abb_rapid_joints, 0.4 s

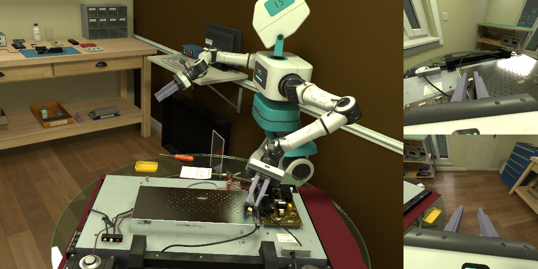R joints 92 25 -89 102 -141 73 76, 637 -38 268, 81 12 -58, 14 -99 -1, 44. L joints 67 108 -105 118 -4 -61 -48, 346 703 147, 51 77 -39, 86 -47 20, 21. Torso joints 297. Base. Camera 719 1734 888, -16 -90 -42, -99 14 6
T_ROB_R: MoveAbsJ [91.5,25.2,-89.0,101.6,-140.7,72.9,76.1], vmax, fine, tool0;
T_ROB_R: g_MoveTo 43.5;
T_ROB_L: MoveAbsJ [66.9,108.2,-104.8,118.5,-3.6,-60.9,-48.5], vmax, fine, tool0;
T_ROB_L: g_MoveTo 20.7;
Set_torso [297.1];
Set_base [0.0,0.0,0.0];

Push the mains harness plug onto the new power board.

T_ROB_L: MoveAbsJ [66.5,107.0,-105.9,117.5,-4.8,-61.1,-46.7], vmax, fine, tool0;
